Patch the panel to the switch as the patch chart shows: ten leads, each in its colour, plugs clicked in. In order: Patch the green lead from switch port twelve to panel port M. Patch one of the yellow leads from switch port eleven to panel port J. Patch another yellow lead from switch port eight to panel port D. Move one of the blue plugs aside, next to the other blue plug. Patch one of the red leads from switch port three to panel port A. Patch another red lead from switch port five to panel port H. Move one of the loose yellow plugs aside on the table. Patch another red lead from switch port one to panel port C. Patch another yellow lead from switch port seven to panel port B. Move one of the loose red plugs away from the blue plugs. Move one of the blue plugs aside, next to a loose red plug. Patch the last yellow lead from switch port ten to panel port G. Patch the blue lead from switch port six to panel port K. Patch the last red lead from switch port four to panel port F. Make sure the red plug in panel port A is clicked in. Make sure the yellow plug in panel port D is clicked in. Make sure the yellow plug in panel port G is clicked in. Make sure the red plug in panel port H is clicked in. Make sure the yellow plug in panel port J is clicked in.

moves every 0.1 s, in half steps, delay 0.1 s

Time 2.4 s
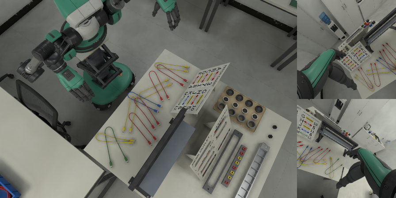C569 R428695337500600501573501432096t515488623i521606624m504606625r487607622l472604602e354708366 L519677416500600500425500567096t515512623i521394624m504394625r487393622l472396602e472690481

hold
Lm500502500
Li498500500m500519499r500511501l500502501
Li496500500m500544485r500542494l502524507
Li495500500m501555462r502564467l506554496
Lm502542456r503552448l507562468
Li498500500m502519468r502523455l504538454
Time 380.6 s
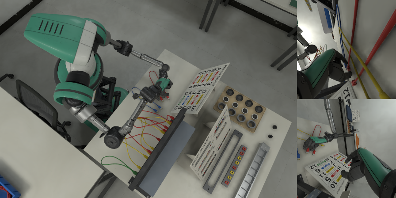C569 R528745356556582495509501600016t515525624i515569626m506544574r490540566l478539559e456759293 L523827377533559427591500541016t515475624i515432626m506456574r490460566l479461559e458788458

Lt500495500i500506500
hold
Lt500495500i500507500
Lt500496500i501507500
Lt500496500i501507500
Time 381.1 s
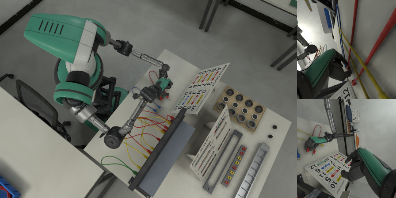C569 R528745356556582495509501600016t515525624i515569626m506544574r490540566l478539559e456759293 L523827377533559427591500541007t515470624i515438626m506456574r490460566l479461559e458788458

Lt500496500i501507500
Lt500499500i500504499
Lt501492497i502510496m500500499r500499499l500500499
Lt502485495i503516493m500500497r500500497l500500497
Lt501486495i502513495l501500497
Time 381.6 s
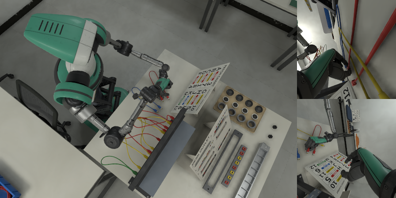C569 R528745356556582495509501600016t515525624i515569626m506544574r490540566l478539559e456759293 L523827377533559427591500541003t515468624i516443626m506456574r490460565l478461559e458788458

L500496502t501492498i501508498m500500497r500500497
L497490506m500500497r500500497l501499498
L492482513i501508497m500500497l501499498
L486480522500498500500m500500497r500500497l500500498
L481482531498496500500m500500497r500500497l500500498
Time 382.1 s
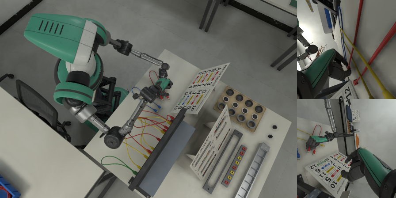C569 R528745356556582495509501600016t515525624i515569626m506544574r490540566l478539559e456759293 L522825379533559427591500542003t515468624i516443626m506456569r490460561l479460555e458788460

L475488539498494500500
L472496548500494500500m500500497r500499498l500499498
L469500556500494500500m500500497r500499498l500499498
L469504556500496500500
L471506550t501491497i501509497m500499498r499499499l500499499
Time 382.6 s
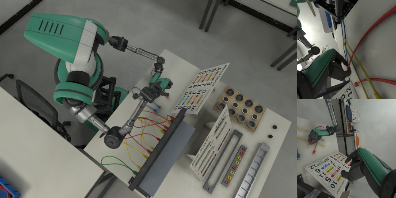C569 R528745356556582495509501600016t515525624i515569626m506544574r490540566l478539559e456759293 L516823390538559428589500546003t515468624i516443626m506456565r490459557l479459552e449791470

L477506541i501508498
L483504530r499499499
L491502517t501492498i501508497r500498499
R500498500
hold
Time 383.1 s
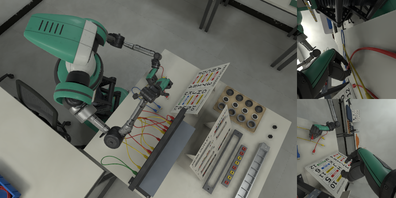C569 R528745356556582495509501600016t515525624i515569626m506544574r490540566l478539559e456759293 L512824398538559428589500547003t515467624i516443626m506455563r490458556l478458551e443791477

hold
hold
hold
hold
L497502504
L495504505
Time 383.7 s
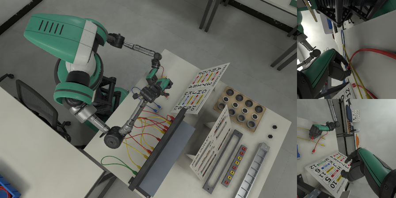C569 R528745356556582495509501600016t515525624i515569626m506544574r490540566l478539559e456759293 L512825398537559428589500546004t515468624i516443625m506455563r490457556l478458551e443791477

L494506511
L492508513
L494508513
L494506509t501494498i501506498
Lt500498500i500502500
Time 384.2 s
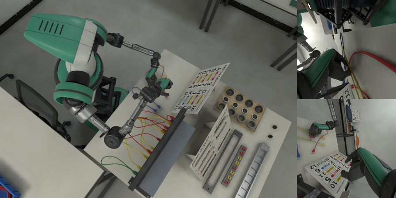C569 R528745356556582495509501600016t515525624i515569626m506544574r490540566l478539559e456759293 L510826401538559428589500546004t515468624i516443625m506455563r490457556l478458551e441791478

Lt500501500i500499500
Lt500501500i500499500
L500500500t500502500i500498500
Lt500502500i500498500
Lt500506500i499493500m500500502r500501501l500501501
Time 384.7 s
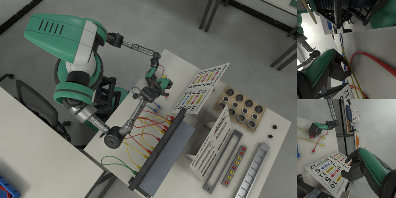C569 R528745356556582495509501600016t515525624i515569626m506544574r490540566l478539559e456759293 L510827401537559428589500546007t515470624i516441626m506455563r490457556l478458551e441791479

Lt500504500i499493499m500499504r500500503l500500503
Lt500502500m500501505r500501504l500501504
Li500497500m500502507r500502507
L500498500l501502505
L500490500m500501504r500501504l501502503
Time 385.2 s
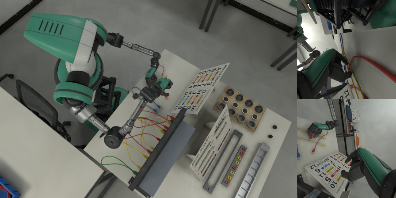C569 R528745356556582495509501600016t515525624i515569626m506544574r490540566l478539559e456759293 L510827401537559428589500546014t515474624i515433625m506456570r490459562l478459555e441791479

L500482500t500501500i500499500m500500502r500500502l501501503
L501472494500498500500m500500502r500500502
L503466484500496500500l500500502
L506474464500492500500l500500501
L509484443500486500500
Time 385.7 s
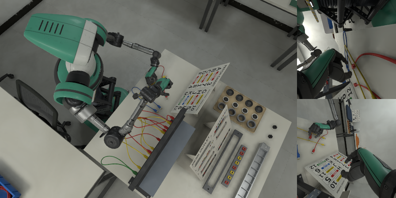C569 R528745356556582495509501600016t515525624i515569626m506544574r490540566l478539559e456759293 L511821399539559429588500548015t515474624i515432626m507457573r490460566l479461559e441791479

L513494419500480500500
L516494405500476500500
L517496399498474500500
L517496399498474498500
L516496405500476498500
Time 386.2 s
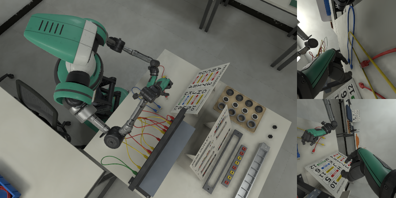C569 R528745356556582494509501600016t515525624i515569626m506544574r490540566l478539559e456759293 L515820378551559437578500563015t515474624i515432626m507457574r490460566l479461560e443794470

L514496417500480500500
L510496439500484500500
L506498463498490500500
L503498482m500500501
hold
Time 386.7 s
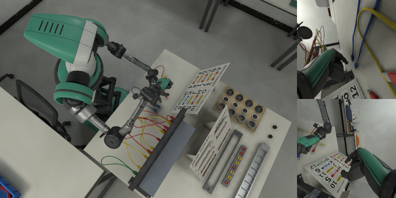C569 R528745356556582495509501600016t515525624i515569626m506544574r490540566l478539559e456759293 L518819362559559445568500573015t515474624i515432626m507457574r490460566l479461560e445796459

hold
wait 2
L500506498
L503514494
L506524491502502500500
L508530491
